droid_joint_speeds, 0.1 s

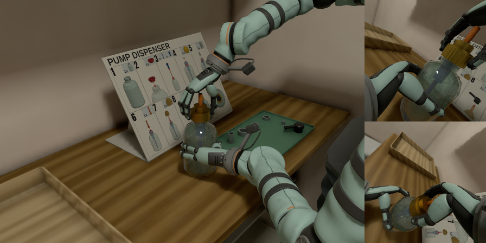R joints 84 31 -91 88 81 -42 38, 483 49 170, 0 -1 -100, 54 84 -1, 53, tips 13 7 104, 20 72 105, 5 72 105. L joints 10 13 -46 89 99 58 -26, 479 59 79, 79 -56 -24, -58 -81 0, 81, tips 13 14 101, 18 -81 106, 4 -81 106. Torso joints 357. Base. Camera 44 629 513, 58 -68 -45, -76 -64 -2

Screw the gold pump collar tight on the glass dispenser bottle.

[-0.61, -0.28, 0.99, -0.88, 1.99, -1.08, -3.35, 0.35, 0.000, 0.000, 0.000, 0.000, 0.000, 0.000, 0.000, 0.000, 0.000, 0.00, 0.00, -0.01, -0.04, -0.02, -0.01, 0.04, 0.15, 0.000, 0.000, 0.000, 0.000, 0.000, 0.000, 0.000, 0.000, 0.000, 0.008, 0.000, 0.000, 0.00]
